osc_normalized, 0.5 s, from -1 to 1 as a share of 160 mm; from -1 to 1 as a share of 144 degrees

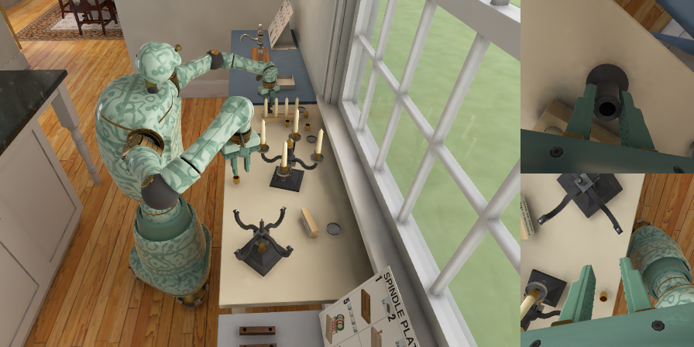R 411 -340 338, 0 0 -100, -92 -38 0, 28. L 552 521 42, -1 0 -100, 91 42 0, 25. Base. Camera 437 -1107 1023, 3 74 -68, 100 -4 0

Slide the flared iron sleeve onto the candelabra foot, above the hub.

[0.000, 0.000, 0.000, 0.000, 0.000, 0.000, 0.49, 0.004, 0.001, 0.343, 0.000, -0.001, 0.000, 0.74, 0.000, 0.000, 0.000]
